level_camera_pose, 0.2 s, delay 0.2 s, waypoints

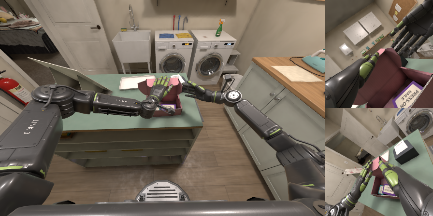R 117 386 430, -97 12 -21, -18 23 96, 31, tips 55 104 75, 26 144 96, 4 155 101, -18 145 97, -40 123 85. L 6 441 491, 15 79 60, -26 62 -74, 30, tips 55 -104 74, 26 -144 97, 5 -154 101, -18 -146 96, -40 -124 84. Base. Head -1 49. Camera 1411, 0 75 66, 100 0 0
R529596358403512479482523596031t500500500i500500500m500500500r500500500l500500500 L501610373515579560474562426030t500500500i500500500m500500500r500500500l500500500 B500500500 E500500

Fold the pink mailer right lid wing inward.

R517597361403511478481523596030i500499501m501498502l501500500 L501613373515581557474558423017i499510510m500501501r500501501l501505505
